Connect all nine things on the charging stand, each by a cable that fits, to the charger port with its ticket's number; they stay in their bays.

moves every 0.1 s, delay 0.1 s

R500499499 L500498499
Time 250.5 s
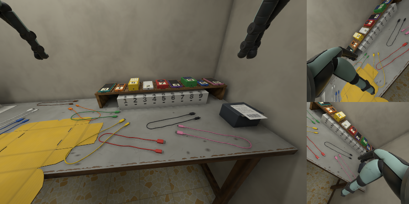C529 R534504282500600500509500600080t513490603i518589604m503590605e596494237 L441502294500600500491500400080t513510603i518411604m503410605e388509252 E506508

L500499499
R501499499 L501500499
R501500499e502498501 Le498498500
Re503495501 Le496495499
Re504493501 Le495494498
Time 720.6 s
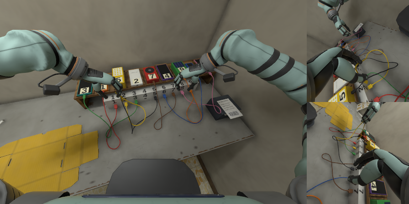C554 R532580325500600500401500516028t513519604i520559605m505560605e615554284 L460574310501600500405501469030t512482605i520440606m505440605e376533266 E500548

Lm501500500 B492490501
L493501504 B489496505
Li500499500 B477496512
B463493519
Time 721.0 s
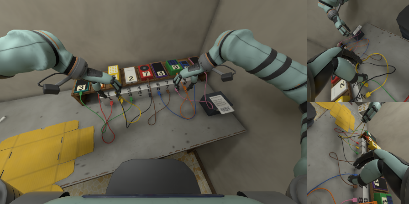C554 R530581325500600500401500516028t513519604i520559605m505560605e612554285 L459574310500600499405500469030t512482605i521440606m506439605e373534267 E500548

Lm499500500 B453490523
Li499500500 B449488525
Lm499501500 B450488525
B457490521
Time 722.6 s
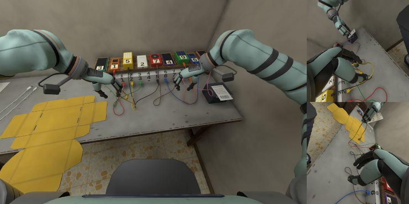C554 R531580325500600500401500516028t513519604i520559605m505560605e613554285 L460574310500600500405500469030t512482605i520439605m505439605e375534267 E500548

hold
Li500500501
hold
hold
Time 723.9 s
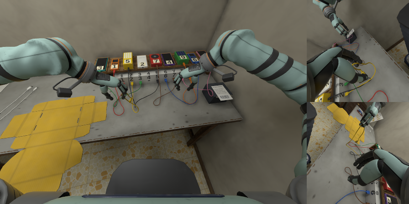C554 R531580325500600500401500516028t513519604i520559605m505560605e613554286 L464580312500600500404500471030t512482605i520439606m505439605e377537273 E500548

L521524506501502500500
L518525504
L515525503501501500500
L512525502501502500500
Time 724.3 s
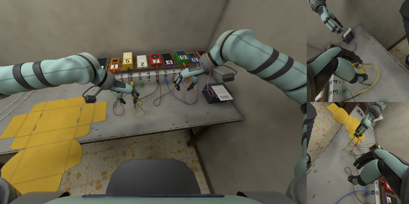C554 R531580325500600500401500516028t513519604i520559605m505560605e613554285 L473592315500600500404500473030t512482605i520439606m505439605e383546282 E500548

L509524501
L508523498500501499500
L507522496
L506521493
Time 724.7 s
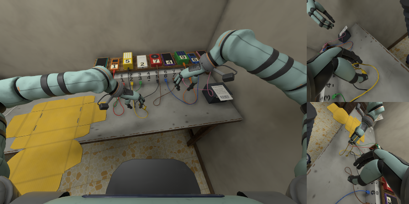C554 R531580325500600500401500516028t513519604i520559605m505560605e613554285 L478605316500600500403500476030t512482605i520439606m505439605e388556286 E500548

L505518490
L503516487
L503515486
L503514486m500501500
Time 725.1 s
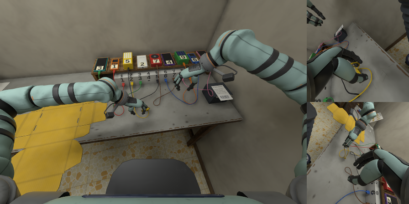C554 R531580325500600500401500516028t513519604i520559605m505560605e613554285 L480613312500600500403500476030t512482605i520439606m505439605e388562285 E500548

L503514486i499500499
L503514487
L503513488m501500500
L502513490
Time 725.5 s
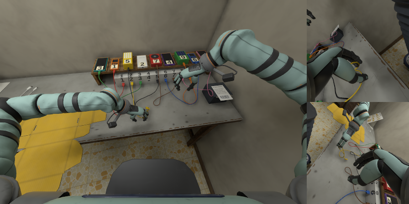C554 R531580325500600500401500516028t513519604i520559605m505560605e613554285 L482620306501600500403501476029t512482605i520440605m505440605e389567284 E500548

L502513491
L502512492
L501511493
L501510494i500500501
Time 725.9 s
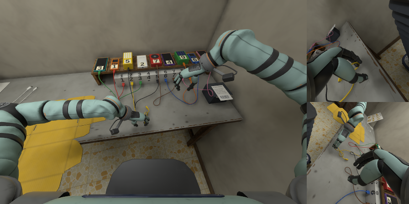C554 R531580325500600500401500516028t513519604i520559605m505560605e613554285 L483626303500600500403500476030t512482605i520440605m506440605e389571283 E500548

L501507495
L500503497m500499501
hold
hold
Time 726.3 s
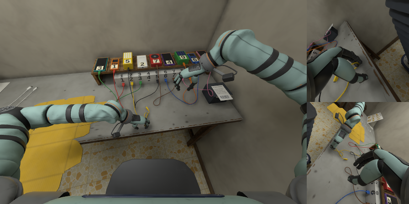C554 R531580325500600500401500516028t513519604i520559605m505560605e613554285 L483629301500600500403500476030t512482605i520439606m506439605e389574282 E500548

hold
Lt500505500i500494500m500494500
Lt500511499i500487499m499487499
Lt500516499i500480498m499479498
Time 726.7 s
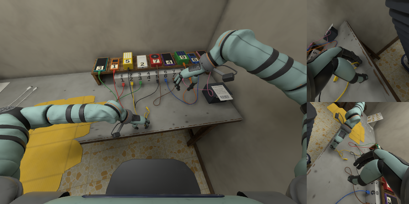C554 R531580325500600500401500516028t513519604i520559605m505560605e613554285 L483629301500600500403500476032t512483605i520438606m506438606e389574282 E500548

Lt500518500i499476497m499475498
Lt500514500i499479496m500478497
Li499486497m500484497
Li499494498
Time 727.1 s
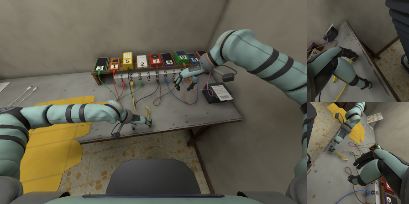C554 R531580325500600500401500516028t513519604i520559605m505560605e613554285 L483629302500600500403500476080t512503605i520408602m504410603e389574282 E500548

Li499500501m501497500
Li499505502m501502501
Li500507503m501504502
L501499500i500508503m501505502
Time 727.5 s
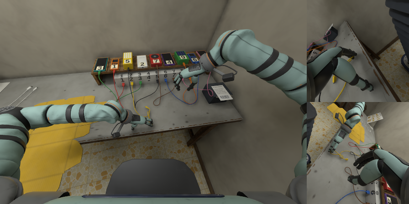C554 R531580325500600500401500516028t513519604i520559605m505560605e613554285 L483629302500600500403500476080t512505604i519405602m505406603e389574282 E500548

L502498500i500508503m501505502
L502497500i500508502m501504501
L503497501i500507501m501504500
L503496500i500505501m501502500
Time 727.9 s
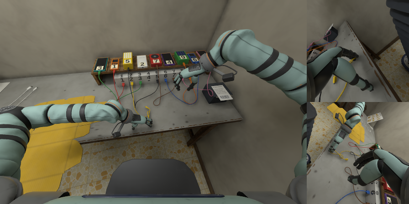C554 R531580325500600500401500516028t513519604i520559605m505560605e613554285 L484629302500600500403500476078t512505604i520414605m505414605e390574283 E500548

L503495500m500501500
L503493500i499502500
L503491499
L503490499
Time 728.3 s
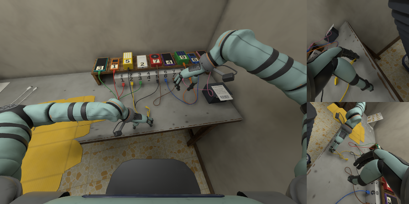C554 R531580325500600500401500516028t513519604i520559605m505560605e613554285 L485627302500600500403500476074t512505604i520418606m505418605e391573285 E500548

L503489499m500498500
L502488498i500500501
L501488498
L501491498m501498500
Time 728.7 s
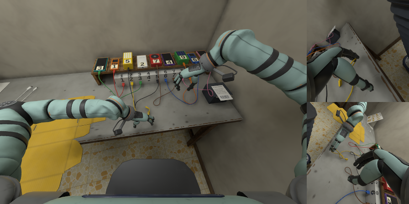C554 R531580325500600500401500516028t513519604i520559605m505560605e613554285 L486622302500600500403500476075t512505604i520417606m505417605e392570286 E500548

Li500501500m501498500
L500498499i500499499
Lm499500500
Lm499501500
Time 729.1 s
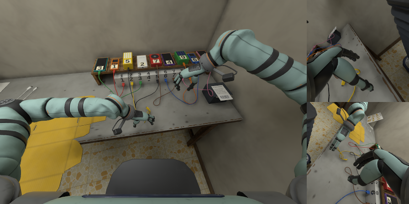C554 R531580325500600500401500516028t513519604i520559605m505560605e613554285 L487621302500600500403500476076t512505604i520418606m506415605e392570286 E500548

hold
L499490499
L499479500500499500500
L496471503500496500500
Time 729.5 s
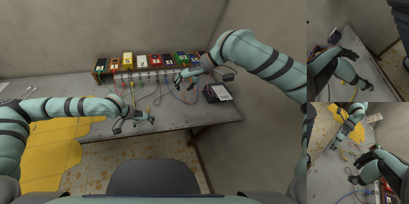C554 R531580325500600500401500516028t513519604i520559605m505560605e613554285 L486619302500600500403500476076t512505604i520417605m505416605e391568287 E500548

L492466507500492500500
L487470510500489500500
L482480513500486500500
L480487515500485500500
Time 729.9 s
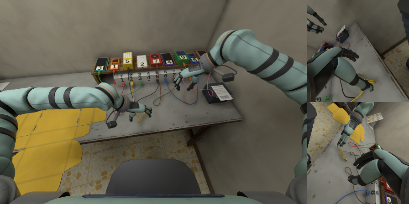C554 R531580325500600500401500516028t513519604i520559605m505560605e613554285 L483607305500600500406500465076t512505604i520417605m505416605e388558286 E500548

L480489515500485500500
L480489515500485500500
L480489515500485501500
L483491513501486501500
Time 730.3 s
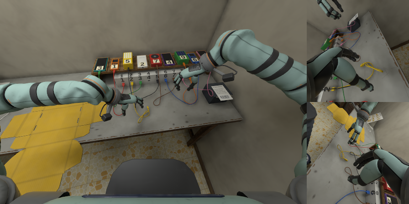C554 R531580325500600500401500516028t513519604i520559605m505560605e613554285 L474602312501600500417501444076t512505604i520417605m505416605e383553281 E500548

L486493511501489500500
L492495506500494500500
L497497501
hold
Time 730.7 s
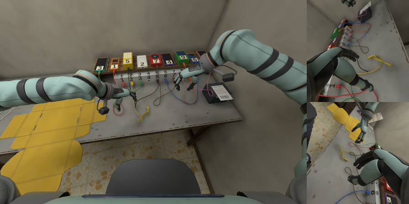C554 R531580325500600500401500516028t513519604i520559605m505560605e613554285 L468599318500600500427500431076t512505604i520417605m505416605e380550278 E500548

hold
R490505500500497500500i500499500m500499500 L495494499500503500500t500499500i500502500m500501500
R478513501500493500500t500503500i500498500m500498500 L488488499500506500500t500493500i500508500m500506500
R468519502500490500500t500508499i500496499m500496499 L481484499500509500500t500488500i500513500m500512500
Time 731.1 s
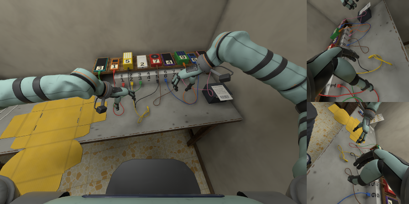C554 R526583326500600500401500511027t513519604i520559605m505559605e609557289 L465596318500600500425500434072t512503605i520420605m505418605e378547276 E500548

R462523502501488500500t500502500i500499500m500499500 L477481499500511500500t500488500i500512500m500512500
R460524502501487500500t500499500i500501500m500501500 L476480499500512500500t500489500i500512500m500512500
R460524503501487500500 L477480498500512500500t500488500i500511500m500512500
R462526505501488500500 L478481498500512500500t500490500i500505500m500505500
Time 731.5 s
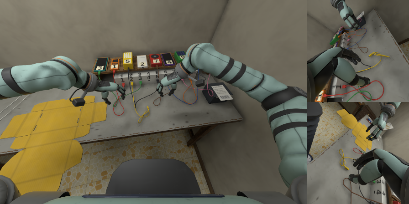C554 R509594327501600500400501491024t513521604i520558605m505558605e594565298 L455588317500600501414501449042t512489605i520435605m505433606e373540266 E500548

R464528507500489500500 L478482499500512500500t500497500i500504500m500505500
R467530512501492501500 L478485499500512500500t500497500i500502500m500503500
R471531515501495501500 L478487499500512501500
R478527513501496500500 L482489499500511501500t501490498i500505499m500505498
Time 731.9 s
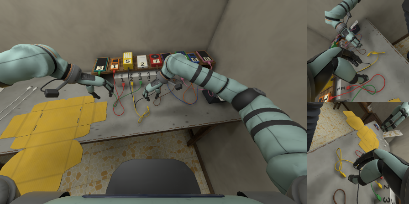C554 R496606332500600499402500479025t513520604i520558605m505559605e581571302 L446582317501600501407501464033t512484605i520439605m505438605e371537260 E500548

R485521510 L487493498499508500500t500498500i500501500m500502500
R493511506 L493496498499504500500t500501500m501500500
R499502501 L499497499m500498501
L502498499i500499500m500499500
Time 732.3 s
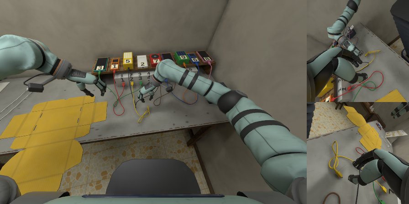C554 R490614336501600500403501476025t513520604i520558605m505559605e571576303 L441580317501600500404501473028t513481604i520440605m506440605e371536257 E500548

hold
hold
hold
R501499500
hold
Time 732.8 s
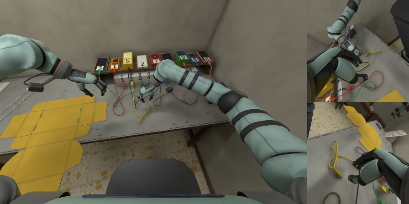C554 R490614336500600500403501476025t513520604i520558605m505559605e571576303 L441580317501600500404500473030t512482604i520440605m505439605e371536258 E500548

R502498499
hold
hold
hold
R499502497501500495500t500504500i500496500m500495500
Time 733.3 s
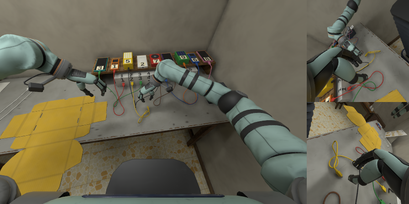C554 R490614336500600500403500476025t513520604i520558605m505559605e571576303 L441580317500600500404500473030t512482604i520440605m505439605e371536258 E500548

R498505495503500489500
R498506495503500487500i500496500m500495500
R498506495503501487500t500503500i500495500m500495500
R497506495503501487500t499503500m500496500
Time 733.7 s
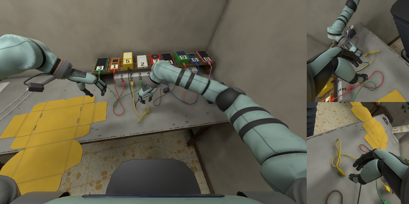C554 R489617335514599503404514477018t513524604i520555605m505554605e568573304 L441580317500600500404500473030t512482604i520440605m505439605e371536258 E500548

R498506495503500487500t499503500i500496500
R498506495503500488500i500499500m501500500
R498506495503501488500t500503499i500498499m500498499
R497506494503501487500t500501500i500499500m500499500
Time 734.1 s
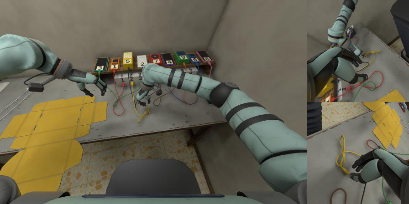C554 R489621333535593508409536479011t512527604i520550605m505551605e559568307 L441580317500600500404500473030t512482604i520440605m505439605e371536258 E500548

R498507495503500488500t500501500i500499500m500499500
R499510497502500493500t501505499i500498499m500498499
R500513498t500500501i500501500m500501500
R501513498t500501500i500499500m500499500
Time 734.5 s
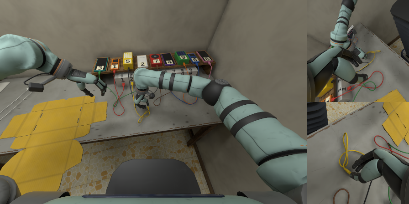C554 R488625332548587511415549481006t513530604i520548604m505549604e553568306 L441580317501600500404500473030t512482604i520440605m505439605e371536258 E500548

R502510499500500500500t500504499i500498500m500498500
R501507499t500499500i500501500m500501500
R501504499
R502501499500500502500i500502501m500502501
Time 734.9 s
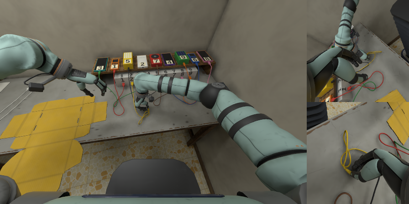C554 R488630332549587510415550481005t513531604i520548605m505549605e552570306 L441580317500600500404500473030t512482604i520440605m505439605e371536258 E500548

R503500499500500503500t500498501
R505500500499500503500
R507500501499500504500
R507500500499500504500
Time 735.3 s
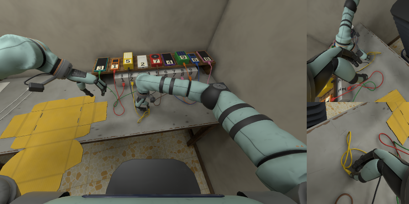C554 R489630332545589510413546480009t513528605i520550606m505550606e556571306 L441580317501600500404501473030t512482604i520440605m505439605e371536258 E500548

R507500500499500504500
R505500500499500504500
R504500500499500504500t500502500
R503500499499500506500t501503500
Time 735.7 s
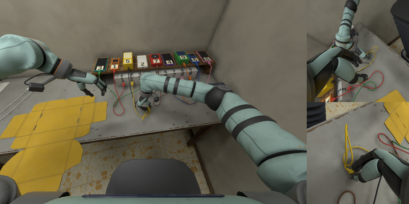C554 R491630332540591509411541480011t512526605i520550606m505550606e558573305 L441580317500600500404500473030t512482604i520440605m505439605e371536258 E500548

R503500499498500510500t501504499
R503500499497500512500t500504499
R503500499498500512500
R503500499498500512500t500504499i501501500
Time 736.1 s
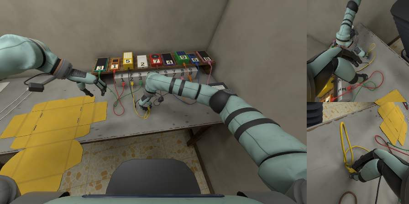C554 R491631332528596506407529479010t513527605i520549605m505550606e564576304 L441580317501600500404501473030t512482604i520440605m505439605e371536258 E500548

R503500500497500511500
R502501499497500511500t501503499i501501500
R502501499498500511500
R503501499498500510500m500499499
